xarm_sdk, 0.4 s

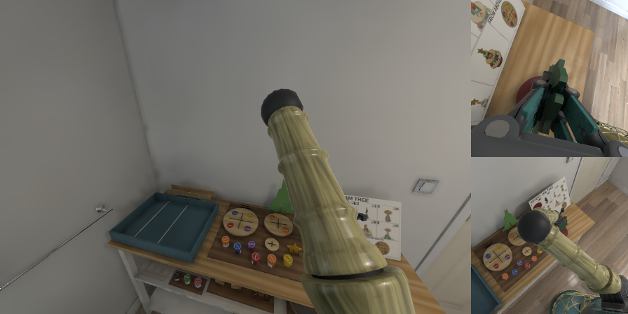R 295 -740 191, -40 -36 -85, -74 67 7, 6. Camera 132 -44 828, 81 -43 -40, -47 -88 0
arm.set_servo_cartesian([294.8, -739.7, 190.9, 175.4, -32.0, -129.5])
arm.set_gripper_position(42)

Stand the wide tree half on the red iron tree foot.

arm.set_servo_cartesian([288.1, -733.8, 187.8, 178.4, -32.2, -131.1])
arm.set_gripper_position(0)
